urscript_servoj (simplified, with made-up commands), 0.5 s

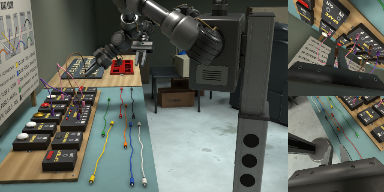R joints 104 55 -99 119 -50 25 71, 458 -189 181, -4 64 -77, 100 6 0, 23. L joints 122 -11 -130 100 -72 -13 61, 614 79 183, 68 29 -67, -58 77 -26, 11. Torso joints 709. Base. Camera -103 1410 536, 31 -90 -30, -95 -32 -1
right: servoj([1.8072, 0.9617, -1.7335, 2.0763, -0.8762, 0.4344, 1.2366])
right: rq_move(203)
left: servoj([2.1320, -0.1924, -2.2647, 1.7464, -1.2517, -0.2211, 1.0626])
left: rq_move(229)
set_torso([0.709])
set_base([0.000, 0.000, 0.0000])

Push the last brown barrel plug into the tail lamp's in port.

right: servoj([1.8061, 0.9620, -1.7338, 2.0771, -0.8753, 0.4331, 1.2363])
left: servoj([1.9455, -0.1891, -2.4195, 1.3980, -1.2645, -0.1756, 0.7053])
left: rq_move(255)
set_base([0.000, 0.000, -0.0001])
